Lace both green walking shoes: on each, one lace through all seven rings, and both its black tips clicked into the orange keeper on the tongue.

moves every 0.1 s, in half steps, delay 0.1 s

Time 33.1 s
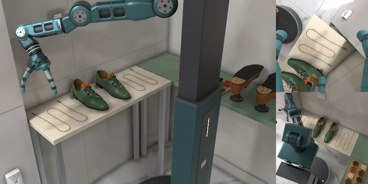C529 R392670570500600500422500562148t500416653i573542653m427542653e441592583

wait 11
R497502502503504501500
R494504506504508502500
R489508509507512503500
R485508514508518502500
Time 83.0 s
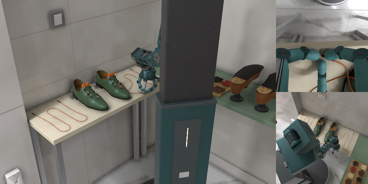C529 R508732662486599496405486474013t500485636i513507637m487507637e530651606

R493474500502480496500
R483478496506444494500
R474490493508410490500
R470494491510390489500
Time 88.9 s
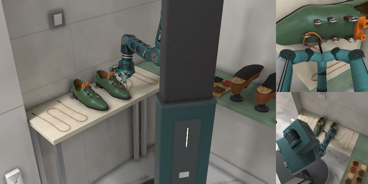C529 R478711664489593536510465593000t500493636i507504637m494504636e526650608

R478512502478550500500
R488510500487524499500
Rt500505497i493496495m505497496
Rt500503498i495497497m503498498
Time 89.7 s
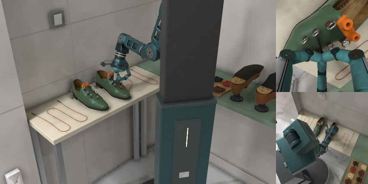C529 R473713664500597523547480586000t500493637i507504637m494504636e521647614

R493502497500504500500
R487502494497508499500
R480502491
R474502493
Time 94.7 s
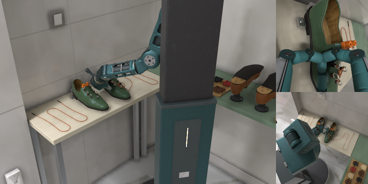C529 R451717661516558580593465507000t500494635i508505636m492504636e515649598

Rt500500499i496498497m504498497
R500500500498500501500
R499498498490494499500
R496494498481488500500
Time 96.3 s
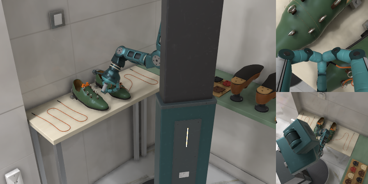C529 R455718638470594517540496592001t500492635i508505637m492505636e528651601

R523518440500454493500
R526518440505454492500
R527518439510454489500
R530518443513452487500
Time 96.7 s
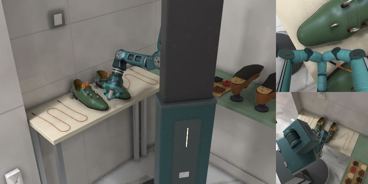C529 R460722625470595509508493599001t500492635i508505636m492505636e529651599

R534518449517446482500
R541518460522440479500
R541514490525440476500
R539512523524444478500
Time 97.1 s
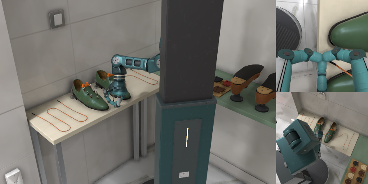C529 R468726616479597512467482593001t500492635i508505636m492505636e531652596

R526512548518458484500
R511516557512472492500
R500520548
R495522532502496499500
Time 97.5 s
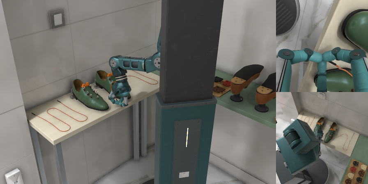C529 R472729625483597518442476578001t500492635i508505636m492505636e528651597

R497516514502498499500t500499501i499500499m501499499
Rt500496501i502501499m498501499
Rt500494501i504503500m496502500
Ri505503500m495503500
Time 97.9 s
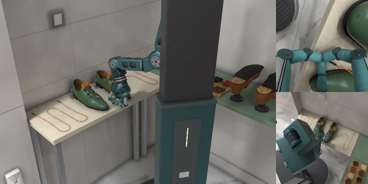C529 R472731628484597519441475577005t500490636i509505636m491505636e525651599

Ri503502501m497502501
Rt500499500
Rt500499500
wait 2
R499486503502492499500
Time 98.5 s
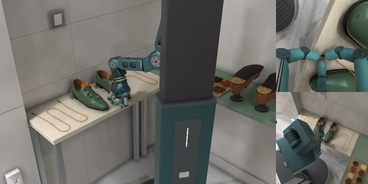C529 R472731628484597519441475577013t500485636i513507637m487507637e525651599

R496474505502478496500
R490480511502442492500
R483494518500410486500
R479502523495392477500
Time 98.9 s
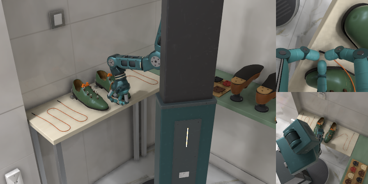C529 R471728629483597517427476564013t500485636i513507637m487507637e524650600

R477500524490392470500
R483494521490412470500
R491492515492440477500
R497494507496470486500
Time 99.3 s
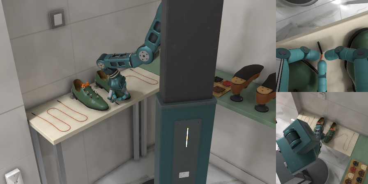C529 R467728634494600502400494501013t500485636i513507637m487507637e509645606

R499498503498490494500
hold
R500500500
hold
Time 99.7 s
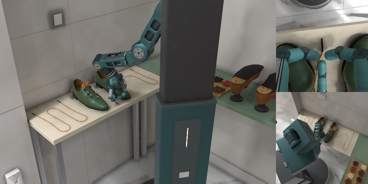C529 R467727635500600499401500487013t500485636i513507637m487507637e504643607

R498508501500496500500
R496514505500492500500
R495522503500492500500
R496524500
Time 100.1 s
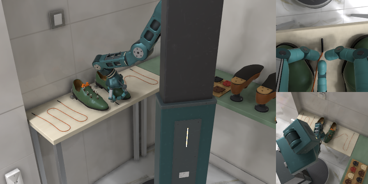C529 R467729635500600499401500485013t500485636i513507637m487507637e503643607

R497522499501498502500
R500516500
R500510500
hold
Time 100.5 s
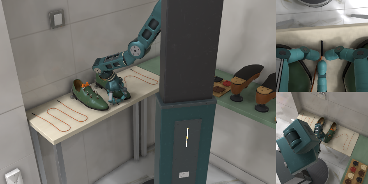C529 R466733635500600500402500482013t500485636i513507636m487507636e500641609

hold
Rt500502500i498499500m502499500
Rt500504500i496498500m504498500
hold
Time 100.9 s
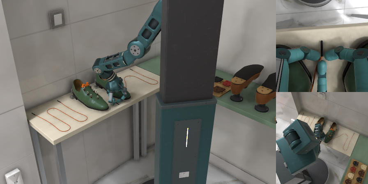C529 R466733635499600500402499482012t500486636i512507636m488507636e500641609

Rt500504501i496498501m504498501
Rt500504501i497498501m503498501
Rt500504501i496498501m504498501
Rt500504500i496498500m504498500
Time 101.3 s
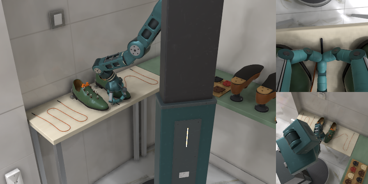C529 R466733635499600500402499482001t500491636i508504636m492504636e500641609

Rt500505500i495497500m505497500
Rt500506499m505497499
Rt500501499i494497499m501499499
Ri493496498
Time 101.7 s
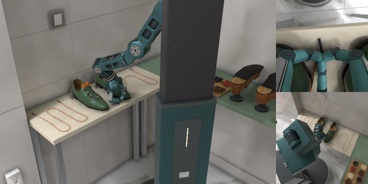C529 R466732635499600500402499482000t500492638i507504639m493504638e500641609

Rt500505496i494497495m506497495
Rt500508495i492495493m509495493
Rt500510494i489494491m511493492
R502504499
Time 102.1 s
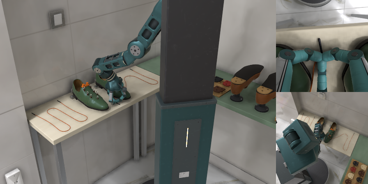C529 R466733635499600500402499482000t500492637i507504638m493504637e500641609

R502496499
R502484499m511494491
R503470501t500508494i490494492m510494492
R502466499t500506495i493496494m507496494
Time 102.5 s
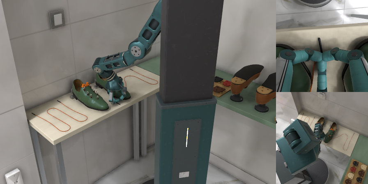C529 R466731635499600500402499482000t500493638i506504638m494504638e502642608

R502476499t500506496i494497495m506496495
hold
hold
hold
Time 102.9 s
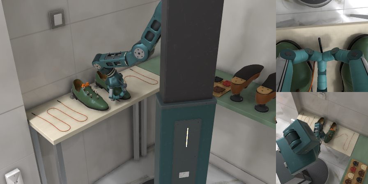C529 R466727635499600500402499482000t500492638i506504638m494504638e505643607

hold
R499488506503490505500
R498476511508474512500
R497468521512450523500
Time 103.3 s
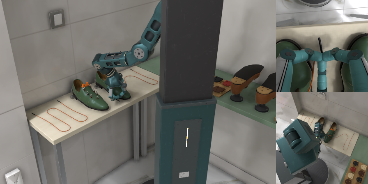C529 R466726635498600501402499480000t500492638i506504638m494504638e506644606

R497462528515428531500i493496495m507496495
R498458534520416535500t500507495i493496494m508496494
R498458537524412537500i492495493m509495493
R497458540528414536500t500508494i491495492
